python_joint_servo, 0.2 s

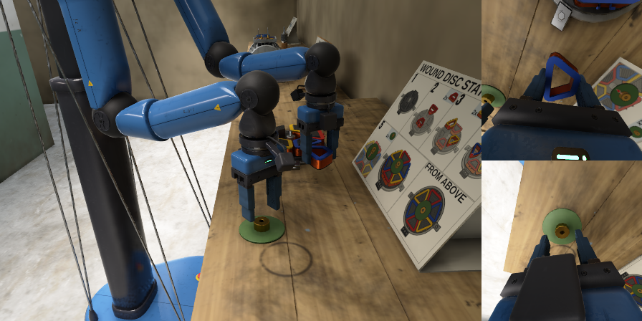R joints 12 -3 110 0 -107 -150, 403 -284 53, -1 0 -100, 67 74 0, 52. L joints -33 26 75 0 -100 -28, 510 -60 69, 0 0 -100, 87 49 0, 56. Torso joints 739. Base. Camera 506 -865 420, -21 89 -41, 98 20 -6
right.servo_j([0.209, -0.056, 1.925, 0.002, -1.874, -2.619])
right.gripper.move(0.052)
left.servo_j([-0.571, 0.448, 1.303, -0.002, -1.747, -0.486])
left.gripper.move(0.056)
torso.move(0.739)
base.move(0.000, 0.000, 0.000)

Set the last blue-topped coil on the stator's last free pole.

right.servo_j([0.207, -0.057, 1.927, 0.001, -1.874, -2.617])
left.servo_j([-0.519, 0.345, 1.524, 0.006, -1.871, -0.780])
left.gripper.move(0.046)
